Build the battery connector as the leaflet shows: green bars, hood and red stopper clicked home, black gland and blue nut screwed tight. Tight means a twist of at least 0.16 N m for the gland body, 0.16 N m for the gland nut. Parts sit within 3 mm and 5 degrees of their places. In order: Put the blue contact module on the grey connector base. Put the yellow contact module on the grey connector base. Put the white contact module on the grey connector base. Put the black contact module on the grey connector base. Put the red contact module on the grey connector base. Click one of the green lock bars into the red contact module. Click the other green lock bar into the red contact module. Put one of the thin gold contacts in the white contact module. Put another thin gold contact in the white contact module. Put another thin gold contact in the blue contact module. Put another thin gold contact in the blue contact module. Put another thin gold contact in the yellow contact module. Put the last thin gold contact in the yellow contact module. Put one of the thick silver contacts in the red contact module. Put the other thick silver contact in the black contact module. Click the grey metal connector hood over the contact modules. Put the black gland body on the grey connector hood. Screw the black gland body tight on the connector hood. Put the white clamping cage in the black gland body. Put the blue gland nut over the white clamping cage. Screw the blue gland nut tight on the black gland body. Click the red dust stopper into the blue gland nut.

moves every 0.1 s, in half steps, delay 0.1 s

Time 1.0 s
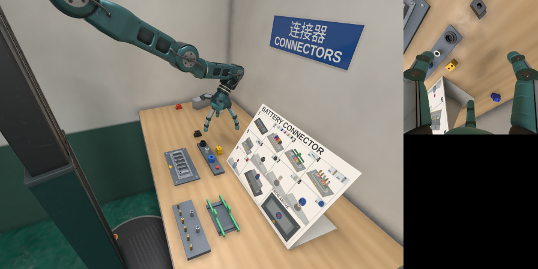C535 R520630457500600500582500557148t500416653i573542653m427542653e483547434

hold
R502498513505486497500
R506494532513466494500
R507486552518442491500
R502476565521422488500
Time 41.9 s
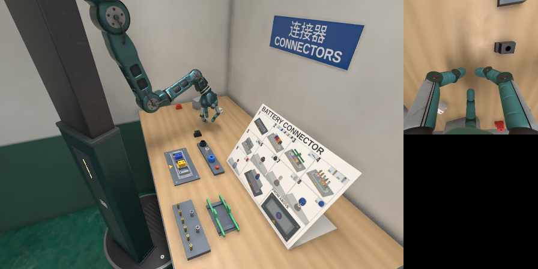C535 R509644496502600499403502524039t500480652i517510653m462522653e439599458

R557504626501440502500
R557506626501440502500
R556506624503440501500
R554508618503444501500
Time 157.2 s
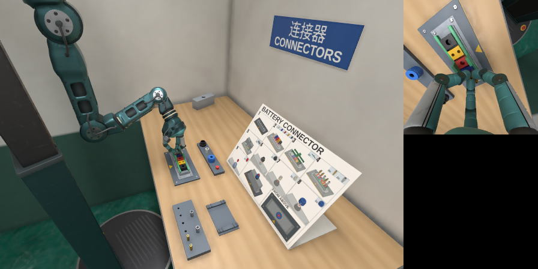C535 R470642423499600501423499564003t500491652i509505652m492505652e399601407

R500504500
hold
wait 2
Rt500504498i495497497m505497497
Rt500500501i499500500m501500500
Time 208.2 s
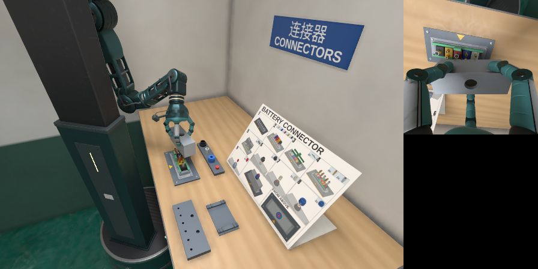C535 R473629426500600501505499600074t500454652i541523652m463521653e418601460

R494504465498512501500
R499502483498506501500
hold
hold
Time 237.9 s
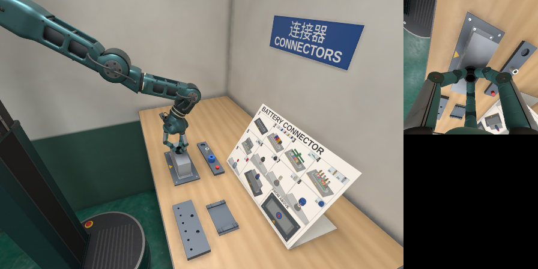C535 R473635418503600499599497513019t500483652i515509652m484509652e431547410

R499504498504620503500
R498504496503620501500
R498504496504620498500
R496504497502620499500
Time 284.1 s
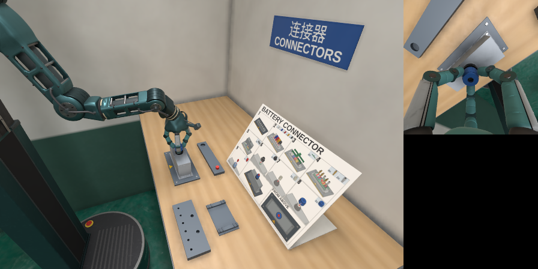C535 R473634418499600499425499434032t500476652i521512652m479512652e394574400

R502498499502382499500
R504500498500380500500t500498500
R504500500500380500500i501501500m499501500
R502498499501380502500t500498501
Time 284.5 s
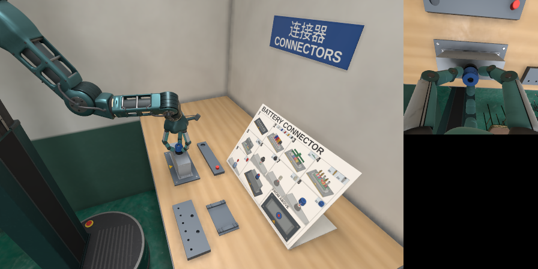C535 R473634418500600499500499400035t500474652i522513652m478513652e406569398

R500498500501382502500
R500498500500382500500
R501500502500380500500
R501500502500380500500
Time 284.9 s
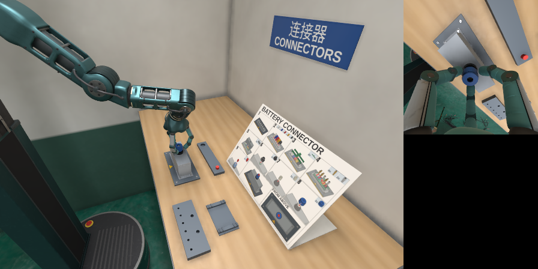C535 R473634418501600499576499434037t500473652i523513652m477513652e422557401

R499498503499382498500
R496498502499382498500
R496500502499382498500
R498500501498380501500
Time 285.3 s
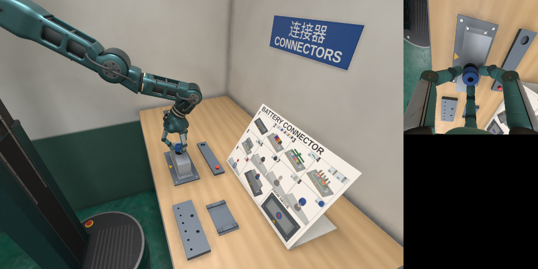C535 R474633418502600500599498514037t500473652i523513652m477513652e432546408

R498502501497380504500
R500500500497382504500
R500500500498382501500
R498500501498382501500
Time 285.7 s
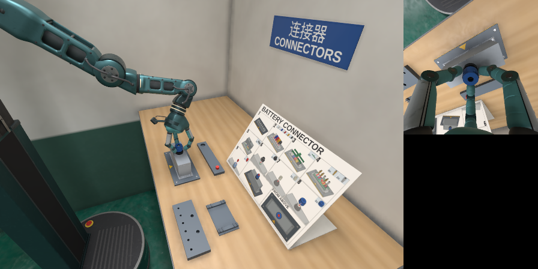C535 R474633418500600501554499584037t500473652i523513652m477513652e425552414

R497500499500382500500
R497500499500380500500
R497502499499380498500
R497502499499382498500
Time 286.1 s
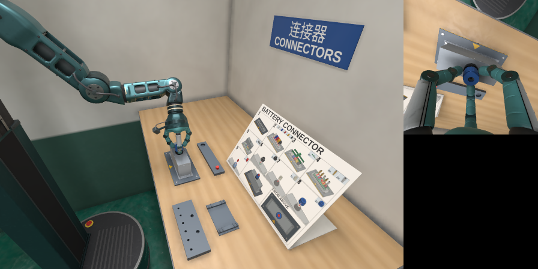C535 R474633418499600501471499596037t500473652i523513652m477513652e409565413

R497500499500382500500
R499500498500382500500
R499500498500384500500
R501500497501404497500
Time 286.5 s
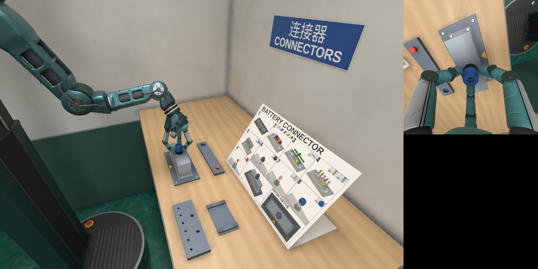C535 R473633418499600500409499541037t500473652i523513652m477513652e396573407

R502500499501434497500
R502500499500462500500
R500500500500484500500
hold
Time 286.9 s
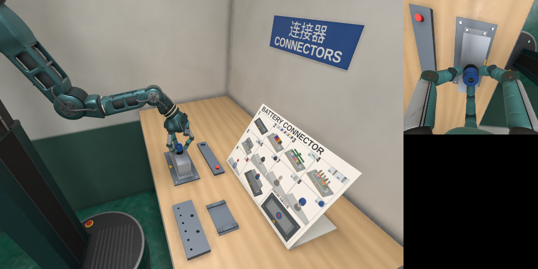C535 R474633418500600500400500500037t500473652i523513652m477513652e392575403

hold
Rt500501500
R499500498500502500500t500505500i497498501m503498501
R499500498500508500500
R500500500500520500500t500505500i496498500m504498500
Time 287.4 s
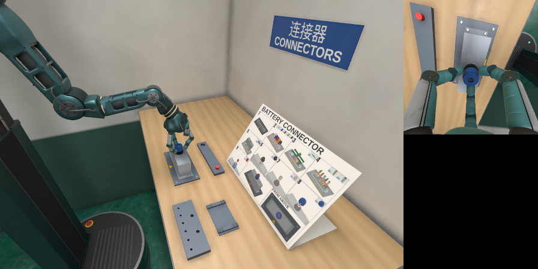C535 R473633418500600500400500500036t500474652i523513652m477513652e391575403

R500500500500538500500t500505500i495497500m505497500
R498500501499568503500t500500499i495497500m501499500
R498500501499596503500t500503499i497498499m504498499
R501500502500612500500t500508496i492496495m510494495
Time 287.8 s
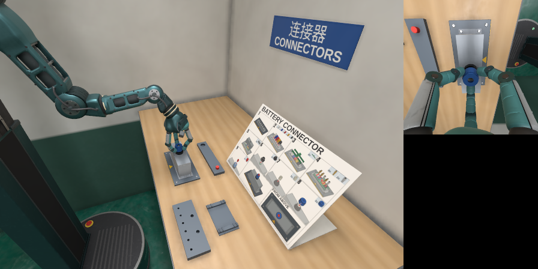C535 R473633418500600500404500528029t500477653i519511653m479512654e393574405

R503500501499618498500t500513495i488493493m515491492
R503500501499620498500t500514494i487492492m516490491
R503498501500620500500i487493494m515491492
R503498501500620500500
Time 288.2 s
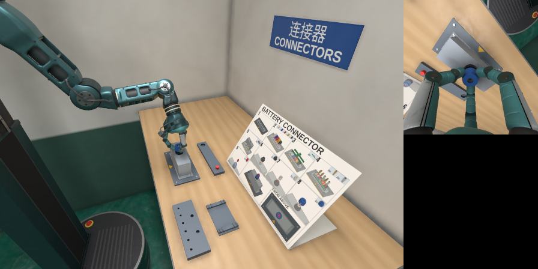C535 R473634418500600500455500589026t500479652i517510652m481511652e403569411

R502498499500620500500
R504498498500620500500
R504498498501620502500
R502498499502620499500
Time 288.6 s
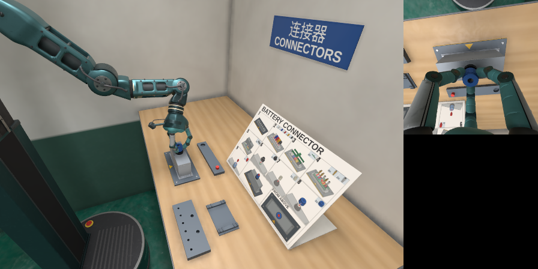C535 R473634418501600500539500592026t500479652i518510652m481511652e419557415

R501498497505620497500
R501498497505620496500
R501498497504622498500
R501498497503622501500t500512495i487492493m514490492
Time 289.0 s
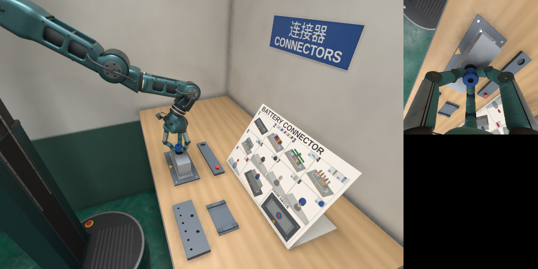C535 R473634418502600500595498532026t500479652i518510652m481511652e430547411

R501498497504622503500i487492493m514490492
R501498497504620503500i487492493m514490493
R501498497503620501500i487492493m514490493
R501498497502622499500i487492493m514490493
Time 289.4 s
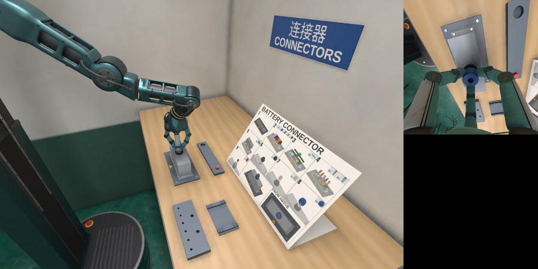C535 R473634418500600499586499449026t500479652i518510652m481511652e427552403

R499498498501622497500i487492493m513490493
R499498498503622496500i487492493m513490492
R499498498503622496500i487492493m513490492
R499498498501622497500i487491493m513490492
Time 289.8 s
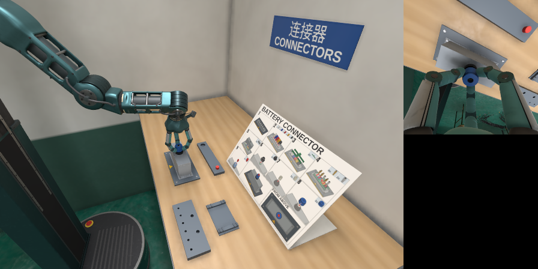C535 R473634418499600498517499402026t500479652i518510652m481511652e412565399

R497498499501620497500i488492493m513490493
R497498499501618497500i488491494m513490493
R497498499500614496500i488491494m513490493
R498498501500592496500i488491494m513490493
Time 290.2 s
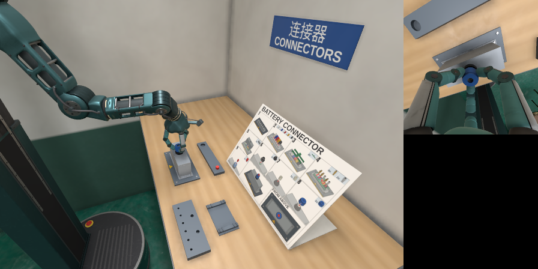C535 R473634418498600499437498422026t500479652i518510652m481511652e397573399

R500498500500564496500i488491493m513490492
R500498500501534497500i488491493m513490493
Ri488491493m513489493
Rt500509496i492493496m509491495
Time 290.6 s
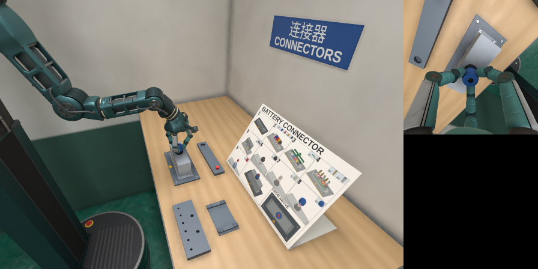C535 R473634418499600500408499461026t500479652i517510652m481511652e392575401

Ri493494496m509492495
Ri493494496m509492495
Ri493494496m509491495
Ri492493496m509491495
R498496501i492493496m509491495
Ri492493496m509491495
Ri492493496m508491495
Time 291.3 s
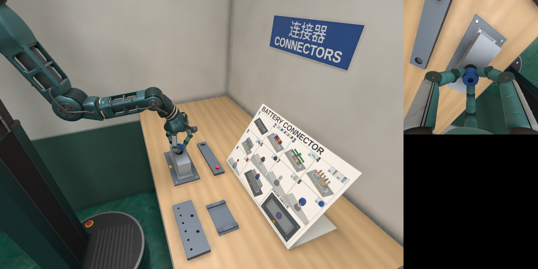C535 R473634418500600500408500462026t500478652i518510652m481511652e392575401

Ri492493496m508491495
Ri492493496m508491495
Rt500506498i495496498m505495497
R498496501500498500500t500501500i499499500m501499500
R498496501500490500500t500499500i501500500m499500500
R498498501500476500500t500499500i501501500m499501500
R498498501500454500500t500498499i501501499m498501499
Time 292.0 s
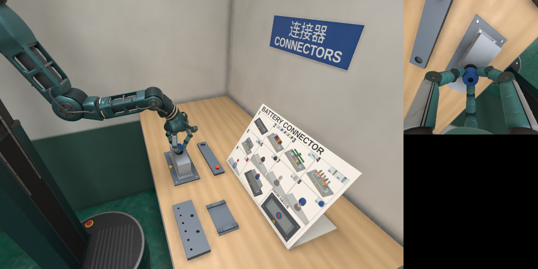C535 R473633418500600500409500459029t500477653i519511653m480511653e392575401

R499500498500422500500t500498499i502501499m498501499
R501500497501398502500t500497499i503502499m497502500
R502500499500386500500t500497500
R503500501500382500500t500498500i502501500
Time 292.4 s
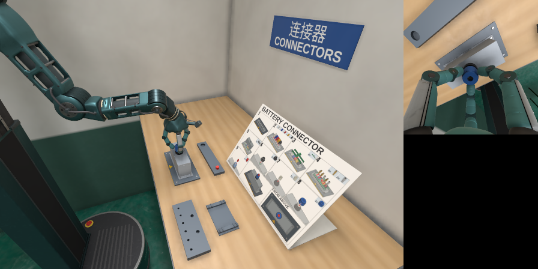C535 R473633418500600500440499420034t500474652i521512652m478513652e397573399

R503500501500380500500
R503498501501380502500
R502498499501380502500
R500498500501382502500
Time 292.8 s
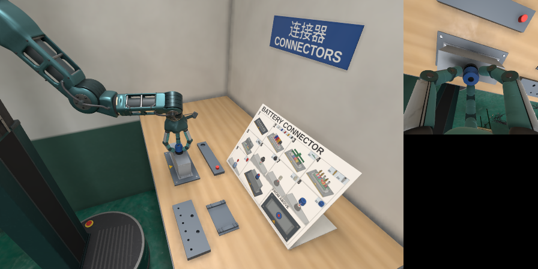C535 R473634418500600499521499402037t500472652i523513652m477513652e412565399

R500500500500382500500
R501500502500380500500
R499498503499382498500
R496498502499382498500
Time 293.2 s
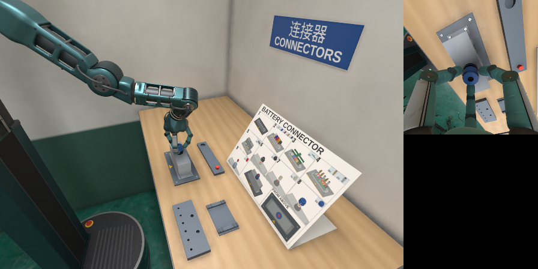C535 R473634418501600500588499452037t500472652i523513652m477513652e427552403

R496500502499382498500
R498498501500380500500
R500500500499380503500
R500502500497382504500
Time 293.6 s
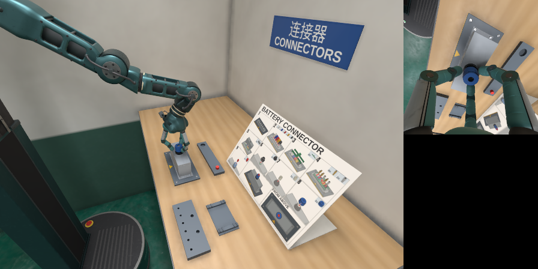C535 R473633418502600501594498535037t500472652i523513652m477513652e430548411

R501500502496382502500
R498502501497380499500
R497500499499380498500
R497500499500382500500
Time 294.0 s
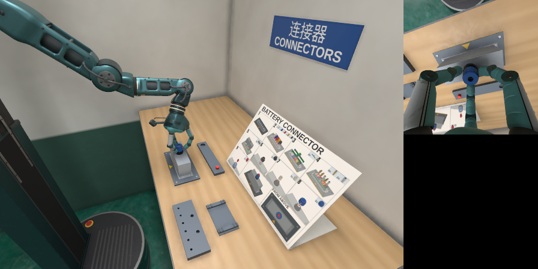C535 R474633418500600501534499594038t500472652i523513652m477513652e419558415

R497500499498382501500
R497500499500382500500
R497500499500380500500
R499500498499382498500
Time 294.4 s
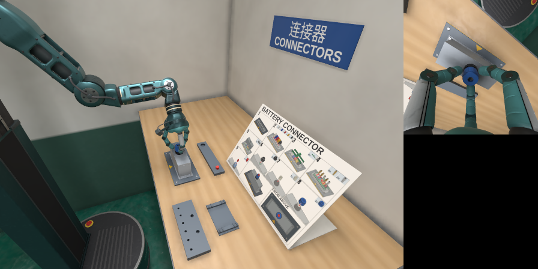C535 R473633418499600500451499587038t500472652i523513652m477513652e403569411

R499500498499384498500
R500500500502392499500
R502500499502418499500
R502500499499448498500
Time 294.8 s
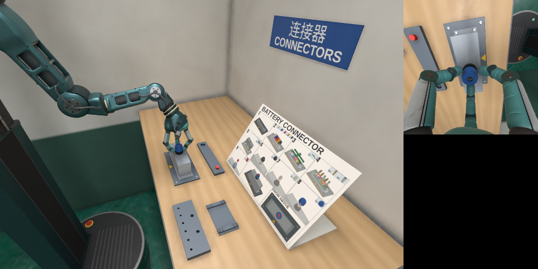C535 R473633418499600500403499523038t500472652i523513652m477513652e393574405

R502500499499474498500
hold
hold
hold
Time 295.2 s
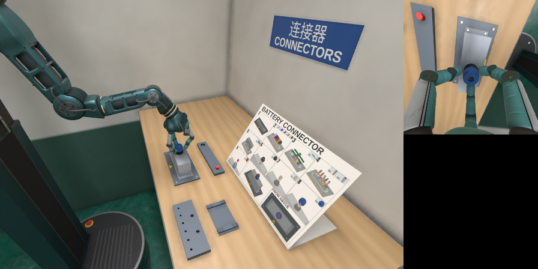C535 R473633418501600500400501499038t500472652i523513652m477513652e391575403

hold
R499502498
hold
R497502499
hold
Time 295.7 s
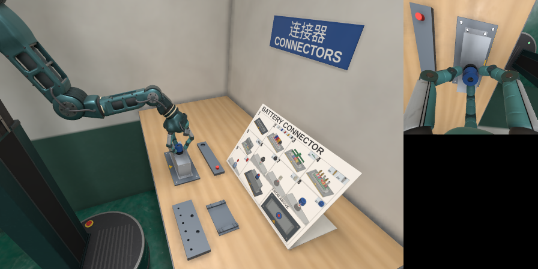C535 R473633418500600500400500499038t500472652i523513652m477513652e391575403

hold
hold
R502500499501502502500t500502500i498499500m503499500
R502500499501508502500t500504500i497498500m504498500
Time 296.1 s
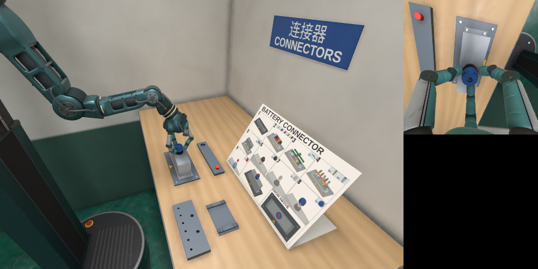C535 R473634418500600500400500499037t500472652i523513652m477513652e391575403

R502500499500520500500
R500502500500538500500t500504500i497498500m504498500
R498502501500568500500t500504501i497498501m499500500
R501500502498596501500t500499501i497498501
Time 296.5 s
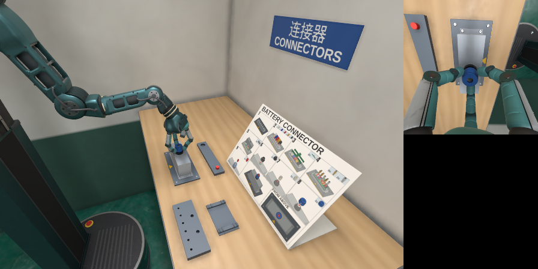C535 R473634418500600500402500520030t500477652i520511652m480512653e392575404

R501500502498612501500t500499500i496498501m499500500
R503500501500618500500i495497500
R503500501499620498500t500505499i496498498m504498499
R503498501500620500500t500510497i491495495m510494496
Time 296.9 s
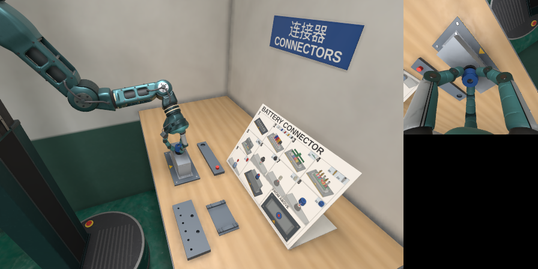C535 R473634418500600500446499584031t500475653i518510654m478513653e400571409

R503498501500620500500t500513495i485492491m515491493
R504498500500620500500t500512495i484491491m516491492
R504498500500620500500
R504498498501620502500
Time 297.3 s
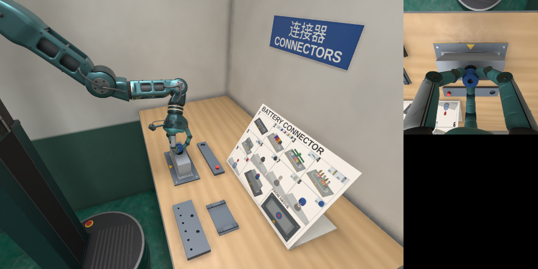C535 R473634418501600500528500596026t500479652i517510653m480511652e415561414

R504498498504620498500
R503498496505620496500m515492493
R503496496503622496500
R503496496504622498500
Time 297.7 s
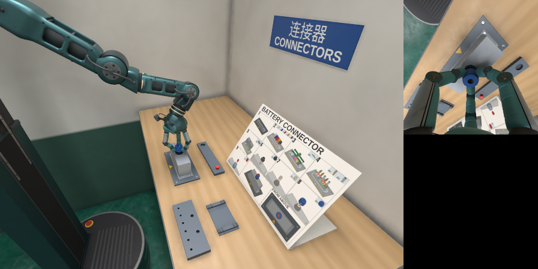C535 R473634418502600500591498542026t500479652i517510653m480511652e428549413

R503498496503622501500
R502498495504620505500
R502498495504620503500
R500498496503620501500
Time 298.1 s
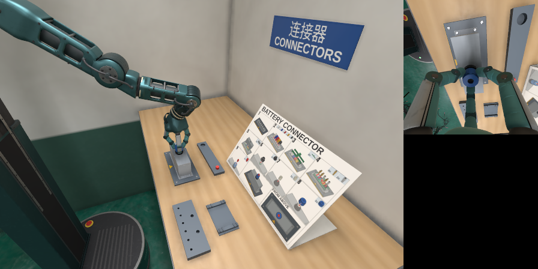C535 R473634418500600499591499458026t500479652i517510653m481511652e430549405

R500498496502622499500
R497498495502622499500
R497498495501622497500t500512495m515493493
R496498497501622497500m514493493
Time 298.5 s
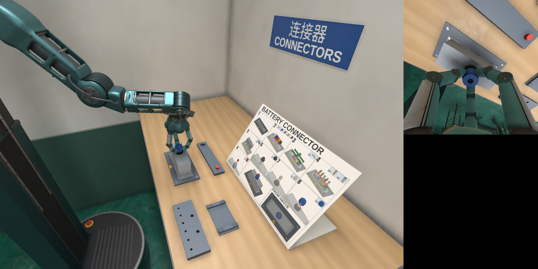C535 R474634418499600499528499404026t500479652i517510653m481511652e416562399

R496498497501622497500m514493493
R496498497501620497500m515493493
R495498498501618497500m515493493
R495498498501614497500m515493493
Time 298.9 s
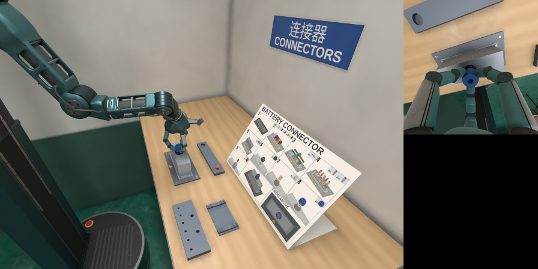C535 R474634418498600499446498416026t500479652i517510653m481511652e400571399

R497498499501592497500m515494493
R497498499500564496500m515494493
R498496501501534497500m515494493
Ri485491492m515494493
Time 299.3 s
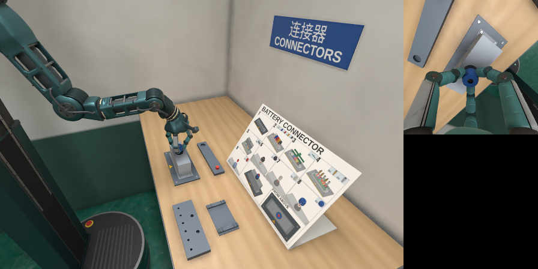C535 R473634418500600500408500460026t500479652i517510653m480511652e392575401

Rm515494493
R498496501499500498500m515494493
Rm515494493
Rm515494493
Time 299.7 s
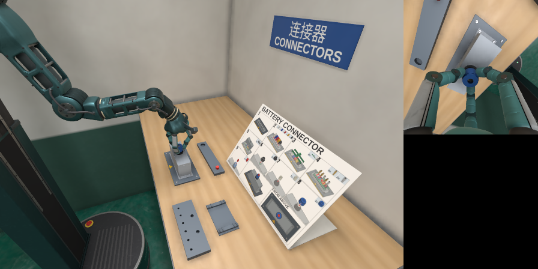C535 R473634418500600500407500462026t500479652i517510653m480511652e392575401

Rt500510495i487492493m513495494
R496496502500498500500t500504499i495497498m506498498
R496496502500494500500t500499500i501500500m499500500
R496496502500484500500t500499500
R496498502502468499500t500499500i501501500m498501500
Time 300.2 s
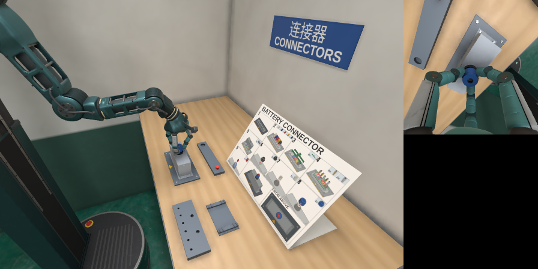C535 R473634418500600499409500460029t500477653i519511653m480512653e392575401

R498500501500438500500t500499500i501501500m498501500
R500500500500410500500t500497499i504502499m496502500
R502500499500394500500t500497499i505503499
R502498499502386499500t500497499i505503499m498501500
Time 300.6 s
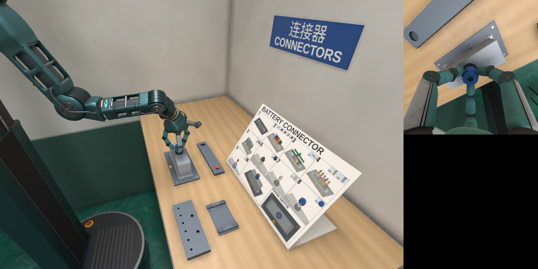C535 R473634418500600499439499421035t500474653i521512653m477513652e395574400

R502498499503384501500t500499500i502501500
R502498499501384502500
R502500499500384500500
R503500501500384500500
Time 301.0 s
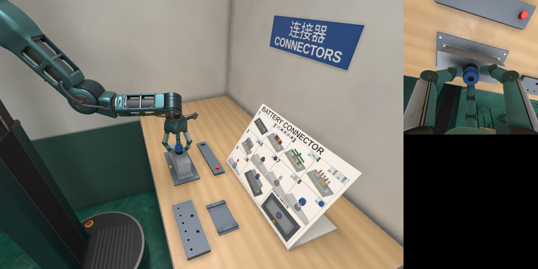C535 R473634418500600500517500402039t500472652i524514653m476514652e409567398

R503500501500384500500
R501498502500386500500
R498498501500386500500
R498498501497384499500
